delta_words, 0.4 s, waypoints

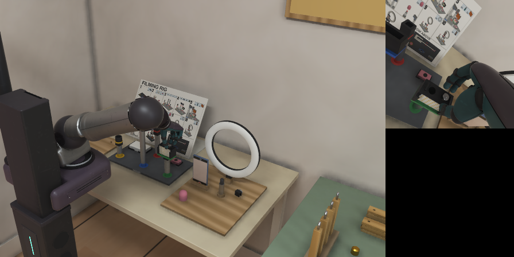R -79 860 1464, 0 100 4, 57 -3 82, 28, tips 15 25 125, 24 68 126, 6 69 126, -10 41 61, -22 40 55. Base. Camera 1781, 1 47 88, 100 -2 0

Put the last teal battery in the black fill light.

R up 2 near 1 close 1t500500500i500501500m500499500r500500503l501498504 B500500500
